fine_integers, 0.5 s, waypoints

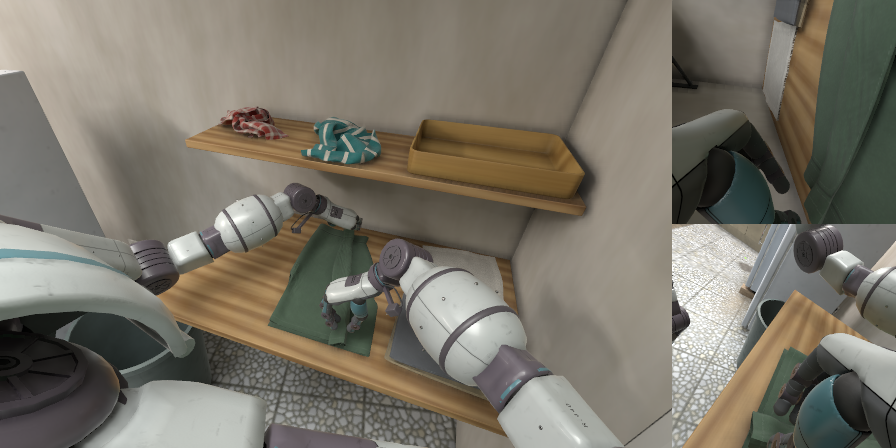R 545 -156 856, -1 1 -100, -21 98 2, 21, tips 21 38 153, 30 78 155, 6 79 154. L 930 42 850, 71 12 -69, -19 98 -3, 10, tips 21 -36 153, 23 -80 155, 9 -54 93. Base. Camera 99 -389 1504, 71 42 -57, 52 -85 2
54484,-15592,85594,3310,-31149,-246,2053,2110,3755,15316,2965,7846,15473,611,7852,15428,93040,4211,84996,-2348,23258,613,1018,2116,-3640,15293,2313,-7982,15483,890,-5415,9288,0,0,0

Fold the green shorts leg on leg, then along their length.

54731,-16499,85909,3314,-31151,-251,2976,2096,3172,15317,2968,8427,15474,608,8432,15430,93259,3288,85344,-2351,23256,607,1721,2106,-3192,15294,2234,-8536,15486,890,-5396,9278,0,0,0
